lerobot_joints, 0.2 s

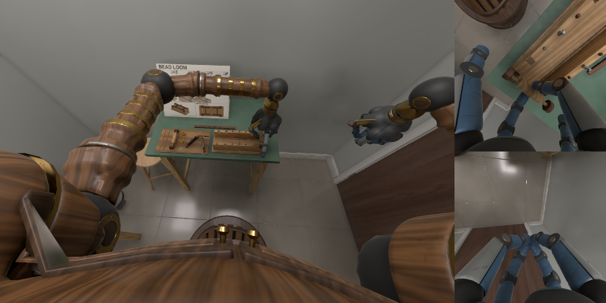R joints 89 80 -83 128 69 -94 76, 556 -509 218, 27 -15 -95, 72 -62 31, 5, tips 0 -13 178, 11 0 179, 0 12 178, -12 0 178. L joints 12 82 -95 95 81 -86 -2, 610 -115 94, 0 0 -100, -7 100 0, 17, tips 0 19 178, 116 0 177, 0 -18 177, -116 0 177. Torso joints 304. Base. Camera 104 5 734, 52 7 -85, 12 -99 0
{"right_j1.pos": 88.7, "right_j2.pos": 79.9, "right_j3.pos": -83.0, "right_j4.pos": 128.0, "right_j5.pos": 69.1, "right_j6.pos": -94.3, "right_j7.pos": 76.3, "right_grip.pos": 2, "right_thumb_x.pos": 0.0, "right_thumb_y.pos": -12.7, "right_thumb_z.pos": 178.4, "right_index_x.pos": 11.4, "right_index_y.pos": -0.2, "right_index_z.pos": 178.5, "right_middle_x.pos": -0.2, "right_middle_y.pos": 11.7, "right_middle_z.pos": 178.4, "right_ring_x.pos": -11.9, "right_ring_y.pos": -0.3, "right_ring_z.pos": 178.1, "left_j1.pos": 11.9, "left_j2.pos": 81.5, "left_j3.pos": -94.6, "left_j4.pos": 95.3, "left_j5.pos": 80.7, "left_j6.pos": -86.3, "left_j7.pos": -2.0, "left_grip.pos": 9, "left_thumb_x.pos": 0.0, "left_thumb_y.pos": 18.8, "left_thumb_z.pos": 178.2, "left_index_x.pos": 116.0, "left_index_y.pos": 0.2, "left_index_z.pos": 177.4, "left_middle_x.pos": 0.0, "left_middle_y.pos": -17.6, "left_middle_z.pos": 177.4, "left_ring_x.pos": -116.2, "left_ring_y.pos": -0.3, "left_ring_z.pos": 176.9, "t1.pos": 304.0, "forward.pos": 0.0, "left.pos": 0.0, "turn_left.pos": 0.0}

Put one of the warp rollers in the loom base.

{"right_j1.pos": 88.7, "right_j2.pos": 80.0, "right_j3.pos": -82.8, "right_j4.pos": 127.9, "right_j5.pos": 69.3, "right_j6.pos": -94.4, "right_j7.pos": 76.2, "right_grip.pos": 0, "right_thumb_x.pos": 0.0, "right_thumb_y.pos": -10.5, "right_thumb_z.pos": 177.4, "right_index_x.pos": 7.4, "right_index_y.pos": -0.2, "right_index_z.pos": 176.5, "right_middle_x.pos": -0.2, "right_middle_y.pos": 7.6, "right_middle_z.pos": 176.4, "right_ring_x.pos": -8.8, "right_ring_y.pos": -0.2, "right_ring_z.pos": 176.1, "left_j1.pos": 12.2, "left_j2.pos": 81.4, "left_j3.pos": -94.9, "left_j4.pos": 95.6, "left_j5.pos": 80.2, "left_j6.pos": -85.7, "left_j7.pos": -2.0, "left_grip.pos": 1, "left_thumb_x.pos": 0.0, "left_thumb_y.pos": 12.0, "left_thumb_z.pos": 174.8, "left_index_x.pos": 115.9, "left_index_y.pos": 0.2, "left_index_z.pos": 177.5, "left_middle_x.pos": 0.0, "left_middle_y.pos": -8.6, "left_middle_z.pos": 173.2, "left_ring_x.pos": -116.1, "left_ring_y.pos": -0.3, "left_ring_z.pos": 176.9, "t1.pos": 302.5, "forward.pos": 0.1, "left.pos": 0.0, "turn_left.pos": 0.0}
